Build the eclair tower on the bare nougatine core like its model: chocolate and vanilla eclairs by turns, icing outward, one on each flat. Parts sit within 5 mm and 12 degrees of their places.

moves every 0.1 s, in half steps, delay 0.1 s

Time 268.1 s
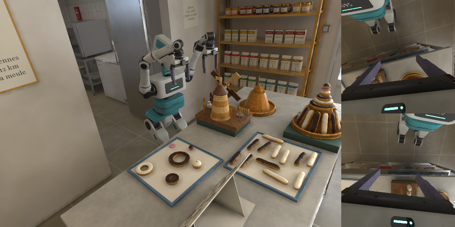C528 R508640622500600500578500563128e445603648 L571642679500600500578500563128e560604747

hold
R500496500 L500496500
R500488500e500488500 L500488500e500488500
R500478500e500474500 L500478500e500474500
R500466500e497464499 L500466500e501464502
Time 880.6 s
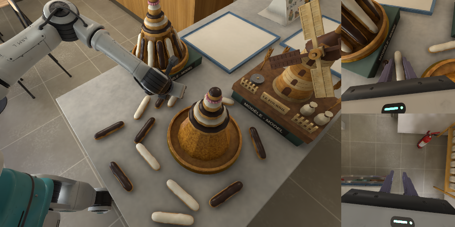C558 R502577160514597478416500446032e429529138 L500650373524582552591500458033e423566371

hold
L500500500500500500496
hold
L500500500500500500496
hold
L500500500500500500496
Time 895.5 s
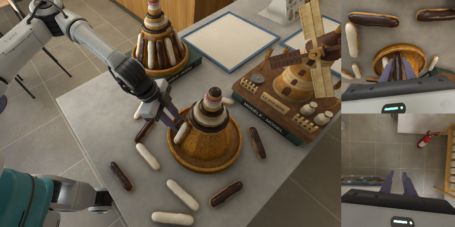C558 R502577160514597478416500446032e429529138 L500640326545589490531495595032e411566377

hold
hold
L500500500500500500496
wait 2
L500500500500500500496
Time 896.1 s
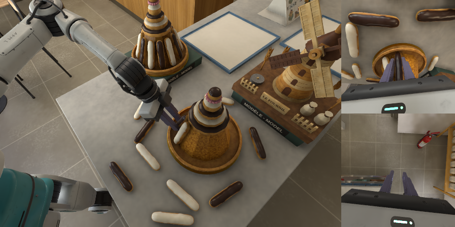C558 R502577160514597478416500446032e429529138 L500640326545589491531495595025e411566377

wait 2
L500494500500500500496
L502492499
L503492501502500499500
L501498502506500498500
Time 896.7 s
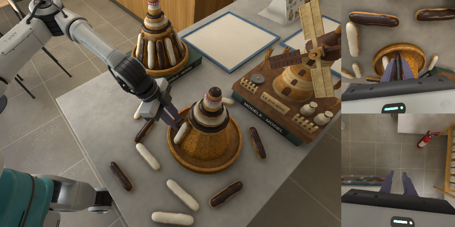C558 R502577160514597478416500446032e429529138 L501639326545589491531494595024e411565377

L498502501
L500506500
L500506500
L500504500500500500510
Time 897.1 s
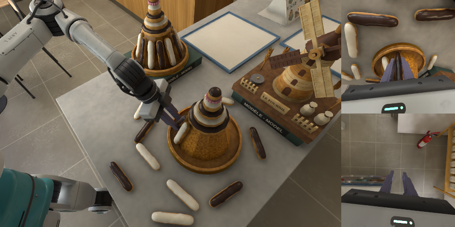C558 R502577160514597478416500446032e429529138 L501640326545589493530492595024e412565376

L498502501500500500507
hold
hold
hold
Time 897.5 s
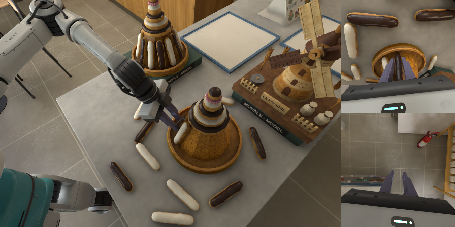C558 R502577160514597478416500446032e429529138 L500640327545589493531492595034e412565377

hold
hold
hold
L500500500500500500496
hold
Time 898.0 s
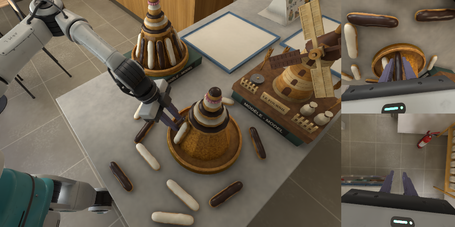C558 R502577160514597478416500446032e429529138 L500640327545589493530492595028e412565377

L500500500500500500496
hold
hold
L500500500500500500496
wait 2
L500496500500500500496
L500492500
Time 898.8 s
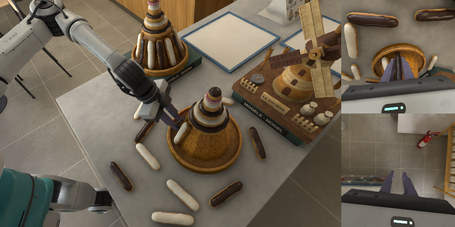C558 R502577160514597478416500446032e429529138 L500640327545589493530492595025e412565377

L501492497492498503500
L501496497485496503500
L501498497483494504500
L498498497483494504500
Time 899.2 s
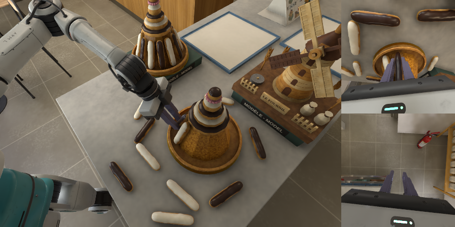C558 R502577160514597478416500446032e429529138 L500639326543589487528501596024e410566377

L498498497489496502500
L500500500
hold
hold
hold
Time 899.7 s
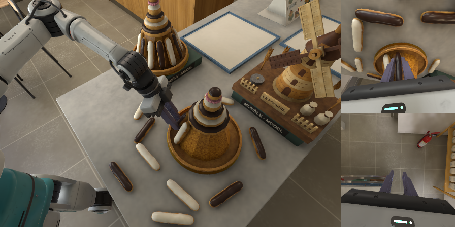C558 R502577160514597478416500446032e429529138 L500639326543589483526506596024e409567378

L500500500497498502500
L499500498492498503500
L499504498492498503500
L500506500
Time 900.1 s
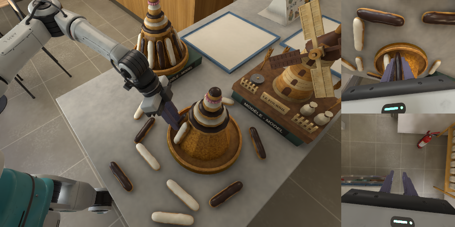C558 R502577160514597478416500446032e429529138 L500639326542589480525510596024e409567378

L500506500
L500504500500500500510
L500502500500500500507
hold
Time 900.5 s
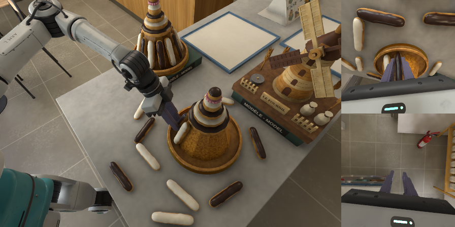C558 R502577160514597478416500446032e429529138 L500640326541589480525510596024e409567378

hold
hold
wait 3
L491484501
L480468506
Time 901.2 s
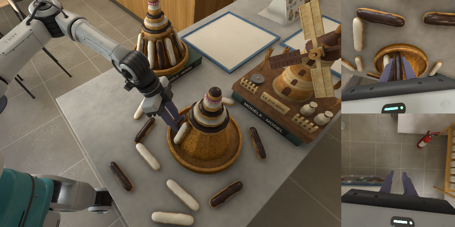C558 R502577160514597478416500446032e429529138 L500640326541589480525510596031e408567378

L467452512501494502500
L463446520502486506500
L470460527502468518500e499480498
L480480532502450528506e530472487
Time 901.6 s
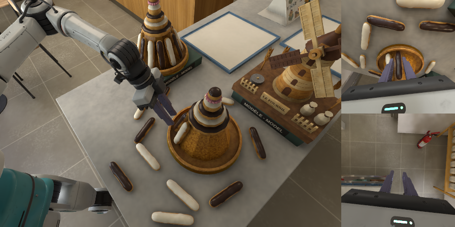C558 R502577160514597478416500446032e429529138 L493630329540590484516510598031e403565380

L490496533499440532500e543472481
L495502532497438531500
L498506530494438530500
L502506525488438529500
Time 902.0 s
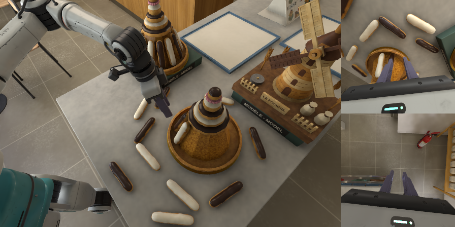C558 R502577160514597478416500446032e429529138 L491629336522597497470510595037e412560376

L507510522484438527500
L512510521482438524500
L519510518479438519500
L525510517476438514500e518504491
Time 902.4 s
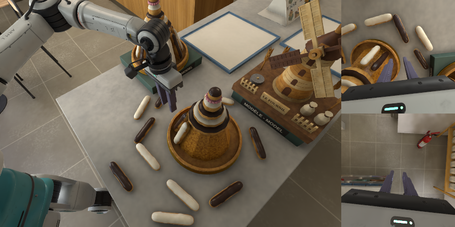C558 R502577160514597478416500446032e429529138 L493631341505599490428510569037e419561372

L533510514476438511500
L543510515476436507500
L550510515474436505500
L556508516473438503500
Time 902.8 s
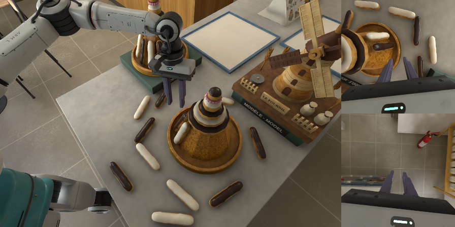C558 R502577160514597478416500446032e429529138 L501633344506596474404512525037e423563370

L562506517474438500500
L565504519474436498500
L566502521473436496500
L568500522472438494500
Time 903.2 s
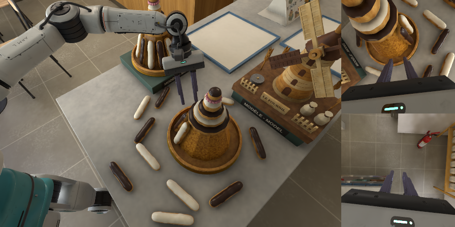C558 R502577160514597478416500446032e429529138 L515634348521590461404511475037e426568368

L569500524474438493500
L570502526475436490500e493508504
L570504530474436486500
L569506531477438484500
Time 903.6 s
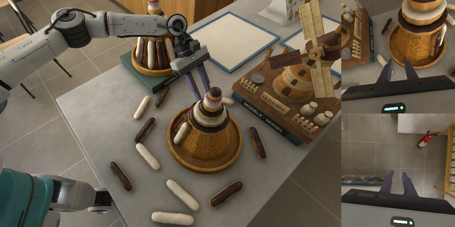C558 R502577160514597478416500446032e429529138 L530634353545580459427506432037e426571369

L564512527480444484500
L556516523485452484500
L543524517490464488500
L531530511493478490500
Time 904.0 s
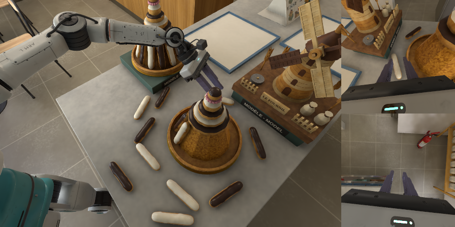C558 R502577160514597478416500446032e429529138 L543637359567568471459501409037e425574369

L517522503497490495500
hold
hold
L497498499502500499500
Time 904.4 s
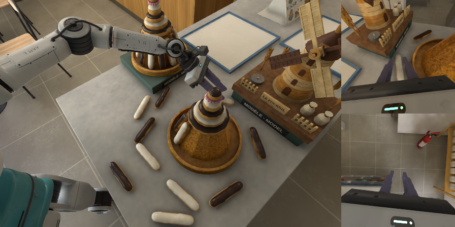C558 R502577160514597478416500446032e429529138 L546641360571566474466499406037e426576369

L500500500
hold
hold
hold
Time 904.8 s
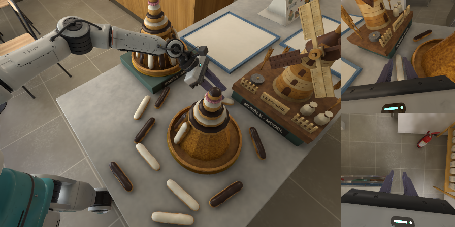C558 R502577160514597478416500446032e429529138 L546641360571565475466500406037e426576369

L506518498
L511534495
L511538495
L507528500500498500496
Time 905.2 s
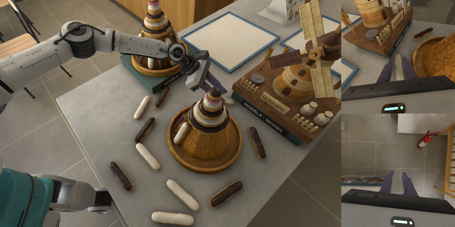C558 R502577160514597478416500446032e429529138 L548646359571565474466500406037e429580366

L504518499
L502512499500500500500
L502506499500500500496
L500504500
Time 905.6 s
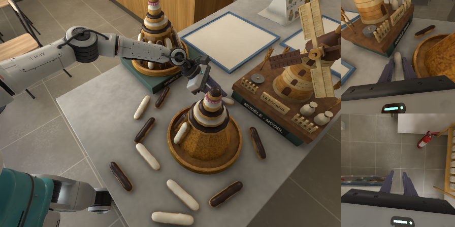C558 R502577160514597478416500446032e429529138 L548649359571565475467500406029e430582365

L500502500500500500496
hold
hold
L500500500500500500496
hold
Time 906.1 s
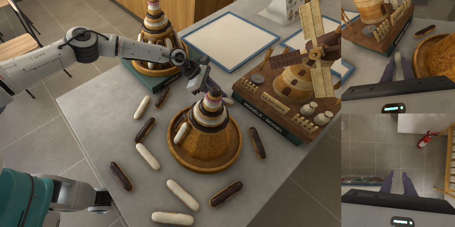C558 R502577160514597478416500446032e429529138 L548649359571565475467500406026e430582365

hold
L492484503500500500496
L486466504
L479448509501498504500
L474444508499494510496
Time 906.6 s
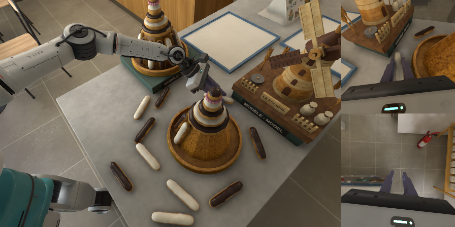C558 R502577160514597478416500446032e429529138 L546645359571566475467500406025e426577368

L471456507498486523500
L470476505497474535500
L472492504496464541500
L472500504493458540500
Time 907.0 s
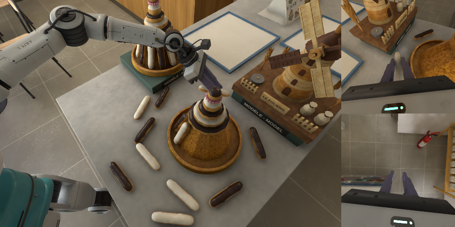C558 R502577160514597478416500446032e429529138 L540637361560578483481493402024e428565367

L472502504493452536500e526474473
L471502503492448532500e523484477
L469502501490444528500e522488478
L468502499490440525500e518492481
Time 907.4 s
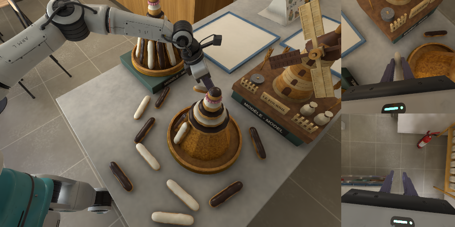C558 R502577160514597478416500446032e429529138 L534637362541591497520487403024e433560362

L469500497491440523500
L469496497491440518500
L467492493489438517500e511494488
L465492490488436518500e513500487
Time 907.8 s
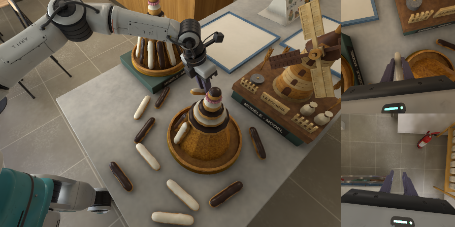C558 R502577160514597478416500446032e429529138 L527637361526596506563488423024e436558359

L464492485488436518500
L465488483485436517500
L462484479483436514500
L461482478482438512500
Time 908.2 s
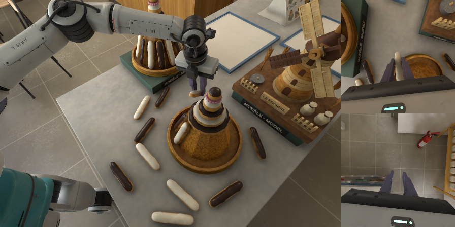C558 R502577160514597478416500446032e429529138 L519634358511599504592492463024e437557357

L460480476479438512500
L462480472476436511500
L463480469476436507500
L465480468476438504500
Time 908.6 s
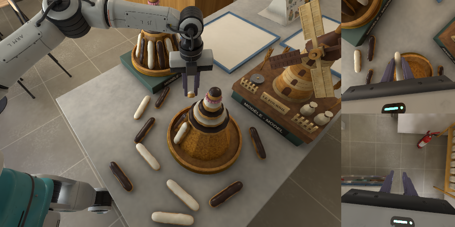C558 R502577160514597478416500446032e429529138 L511630353504600492599497511024e432555361

L468482466474438500500
L471488464473440499500
L478496467476446497500
L485504469481454496500
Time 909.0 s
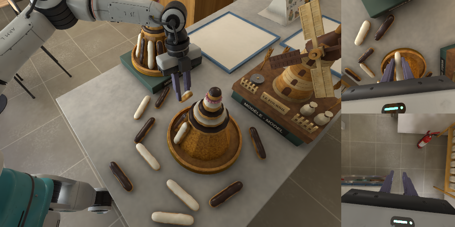C558 R502577160514597478416500446032e429529138 L504627345512596476584503553024e420555370

L494516473486468497500
L503526479492480498500
L502522489
hold
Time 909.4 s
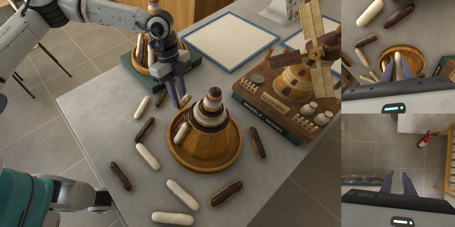C558 R502577160514597478416500446032e429529138 L503631340519594471571507570024e417557373

L500500500500500500500
hold
hold
L507516493502500499500
L513530487
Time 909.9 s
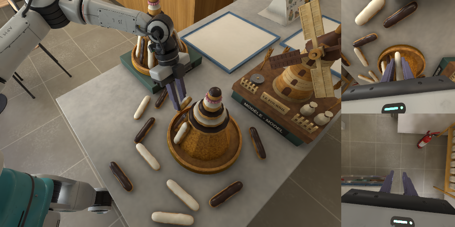C558 R502577160514597478416500446032e429529138 L503631340520594471571507570024e417557372

L514534486501500497500
L512530490
L507522493
L507512496
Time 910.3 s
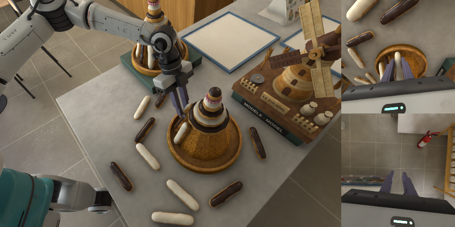C558 R502577160514597478416500446032e429529138 L506639337521594472571505570024e420559371

L505506497
L502504499500500500510
L500502500500500500507
hold
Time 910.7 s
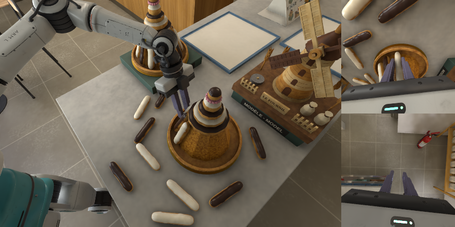C558 R502577160514597478416500446032e429529138 L506640336521594472571505570024e421559371

L500502500
L500502500
hold
hold
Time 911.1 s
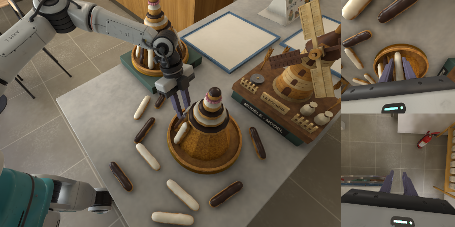C558 R502577160514597478416500446032e429529138 L506640336521594472571505570031e421559371

hold
L493484507
L484468515501500502500
L474452527504504502500
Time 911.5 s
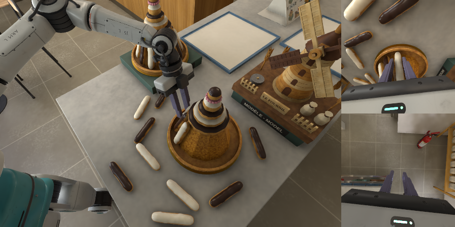C558 R502577160514597478416500446032e429529138 L505637338520594472571505570031e419559372

L464448533508512504500
L457468540520530513500
L452498544533548521506
L457518543542554520500e525490483
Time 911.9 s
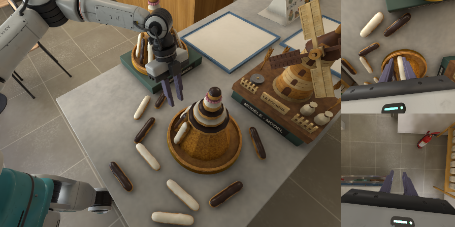C558 R502577160514597478416500446032e429529138 L496630346508598483584503554031e418555372

L461528543546554515500e519500490
L464530543548554511500e513504494
L469528547548552507500e501510502
L474520548547550502500e493510507
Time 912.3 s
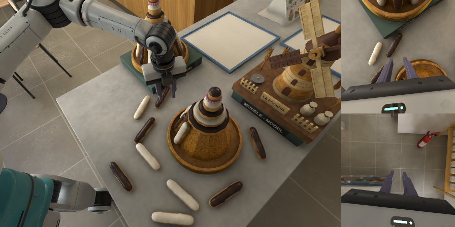C558 R502577160514597478416500446032e429529138 L488636356499598518599498516037e420556371

L478510546548548500500e488512510
L484498537548550497500e483510511
L489492531547550498500e483520514
L495494525543544496500e483522514
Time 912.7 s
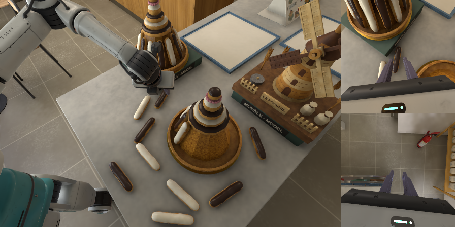C558 R502577160514597478416500446032e429529138 L485636365514586549597497477037e416559374

L497506521534538494500e483518511
L501520516523526495500e486526512
L503530512512516497500e494528506
L503522508506508498500e496520505
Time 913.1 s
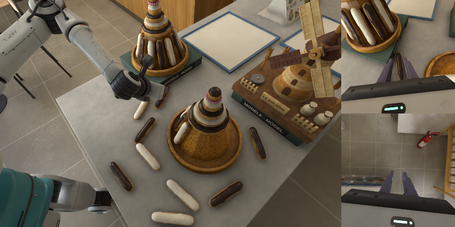C558 R502577160514597478416500446032e429529138 L484640368529575560590500457037e413564376

Le498508501
L500500500
hold
hold
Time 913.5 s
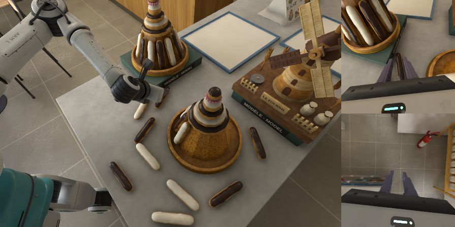C558 R502577160514597478416500446032e429529138 L485641368530574560590500456037e413565376

hold
L503506505500498500500
L505512511500496500500
L505520511
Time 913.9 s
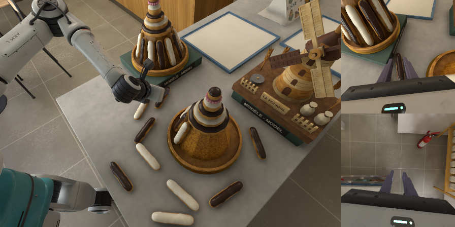C558 R502577160514597478416500446032e429529138 L485642370529574561590500457037e414565376

L504526509
L502528506
L502526506500500500496
L502518503
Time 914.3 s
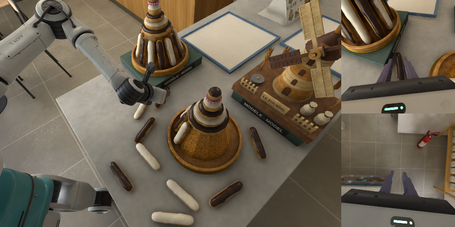C558 R502577160514597478416500446032e429529138 L486648371528574561591500458037e415567375

L501512502
L502506499500500500496
L500504500500500500496
L500502500500500500496
